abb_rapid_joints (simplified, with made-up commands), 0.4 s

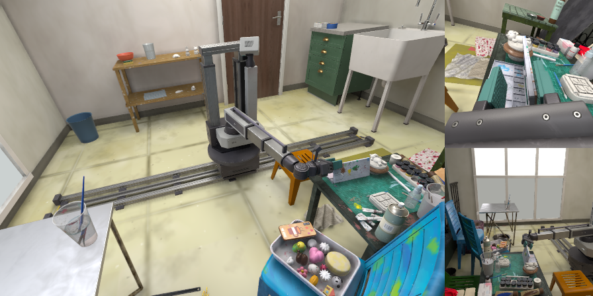R joints -9 154 152 92 -77 64, 760 291 99, 7 100 4, 90 -8 43, 40. Torso joints 62. Base. Camera 1428 -420 797, -81 18 -56, 27 96 -8
MoveAbsJ [-8.8,154.5,151.6,92.4,-77.2,64.3], v10, fine, tool0;
g_MoveTo 40.4;
Set_torso [61.8];
Set_base [0.0,0.0,0.0];

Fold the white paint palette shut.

MoveAbsJ [-9.7,141.1,138.3,84.4,-76.4,64.3], v150, fine, tool0;
